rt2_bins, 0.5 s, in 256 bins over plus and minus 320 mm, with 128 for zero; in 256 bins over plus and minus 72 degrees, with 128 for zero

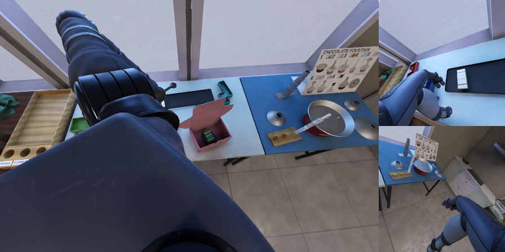R 378 -439 423, 0 0 -100, 100 0 0, 96, tips 15 -12 123, 21 106 124, 4 106 125, -13 107 122, -28 104 102. L 211 557 127, 1 0 -100, 8 -100 0, 55, tips 14 -11 125, 24 -81 125, 7 -82 125, -10 -40 66, -21 -39 60. Base. Head 54 64. Camera 87 50 805, 26 35 -90, 81 -59 0

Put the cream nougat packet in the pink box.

0 128 128 128 128 128 128 0 128 128 128 128 128 128 128 128 128 128 128 128 128 128 128 142 149 114 128 128 197 108 128 128 128 128 128 128 128 128 128 128 128 128 128 128 128 128 128 128 128 128
